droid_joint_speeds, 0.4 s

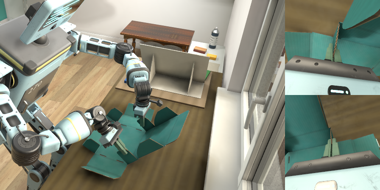R joints 101 33 -85 107 30 -78 78, 610 -122 79, 68 0 -73, 0 -100 0, 2. L joints 112 23 -91 77 79 -81 55, 604 122 49, 8 0 -100, 1 -100 0, 2. Torso joints 353. Base. Camera 950 -975 1002, -26 79 -56, 93 35 7

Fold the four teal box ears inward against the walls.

[0.00, 0.00, 0.00, 0.00, 0.01, -0.01, -0.01, 0.67, 0.00, 0.00, 0.00, 0.01, 0.00, 0.00, 0.00, 1.00, 0.000, 0.000, 0.000, 0.000]
